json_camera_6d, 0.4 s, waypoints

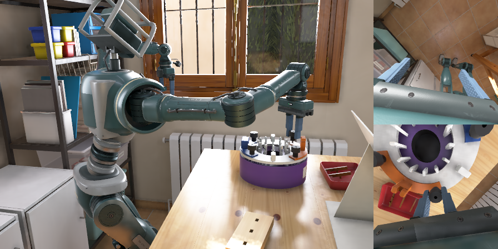R 363 32 1097, 2 97 26, -50 -22 84, 25. L -103 -173 1664, 3 96 27, 48 22 -85, 110. Base. Camera 465, -3 -96 -27
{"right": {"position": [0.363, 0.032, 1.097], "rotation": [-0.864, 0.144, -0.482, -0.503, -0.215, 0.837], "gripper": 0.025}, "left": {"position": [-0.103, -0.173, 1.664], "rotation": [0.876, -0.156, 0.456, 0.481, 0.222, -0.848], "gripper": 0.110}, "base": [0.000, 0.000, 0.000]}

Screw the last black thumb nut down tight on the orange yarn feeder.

{"right": {"position": [0.364, 0.042, 1.100], "rotation": [-0.864, 0.144, -0.482, -0.503, -0.215, 0.837], "gripper": 0.019}, "left": {"position": [-0.103, -0.173, 1.664], "rotation": [0.876, -0.156, 0.456, 0.481, 0.222, -0.848], "gripper": 0.110}, "base": [0.000, 0.000, 0.000]}
